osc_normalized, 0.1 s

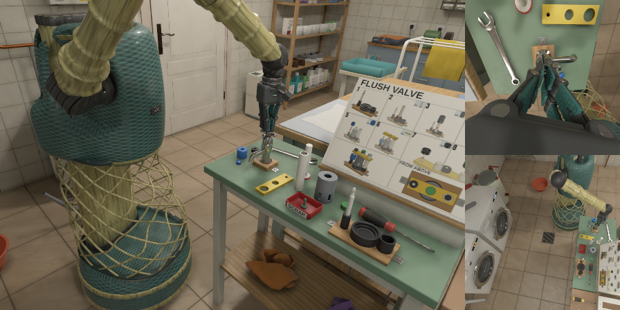R 608 78 158, -1 1 -100, -67 -74 0, 8. Camera 880 -894 587, -33 81 -48, 92 40 3

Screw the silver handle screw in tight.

[0.015, 0.006, 0.000, -0.001, -0.006, -0.318, 0.91]
